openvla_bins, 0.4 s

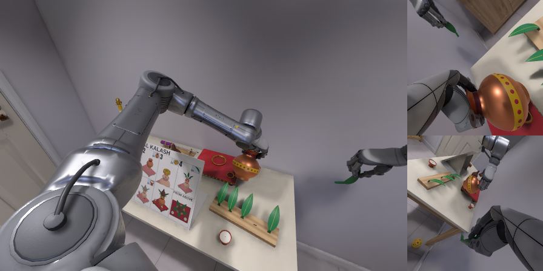R 596 149 599, 13 68 72, -84 -31 45, 0, tips 17 43 134, 25 56 134, 6 59 134, -11 55 132. L 224 88 751, -23 46 86, -95 -30 -10, 51, tips 14 -20 134, 24 -86 135, 8 -88 135, -11 -75 130. Base. Head 38 34. Camera 1410, 0 -83 -56

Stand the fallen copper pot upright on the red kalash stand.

128 128 128 128 128 128 0 128 128 128 128 128 128 128 128 128 128 128 128 106 104 136 164 79 75 89 128 128 129 128 128 128 127 129 128 128 126 129 128 128 128 128 128
